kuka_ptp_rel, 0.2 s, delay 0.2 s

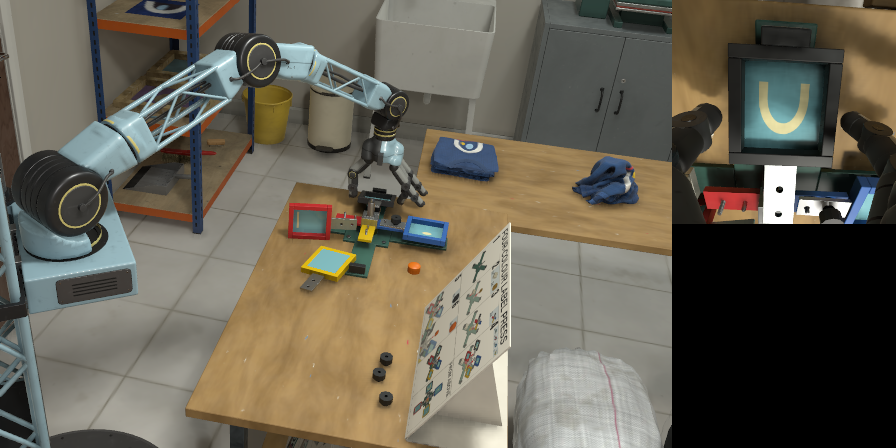R joints -25 66 -15 53 16 62 45, 909 286 52, 0 0 -100, 84 -55 0, 110, tips 0 -70 176, 30 123 159, 0 64 179, -30 121 161. Torso joints 544. Base. Camera -28 -1409 1117, 37 77 -52, 92 -39 7

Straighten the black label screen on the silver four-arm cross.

PTP_REL {A1 -0.03, A2 -0.03, A3 0.00, A4 0.09, A5 0.00, A6 -0.07, A7 0.01}
GRIP(112.1)
SET_ring({ring_x 0.0, ring_y 0.9, ring_z -0.7})
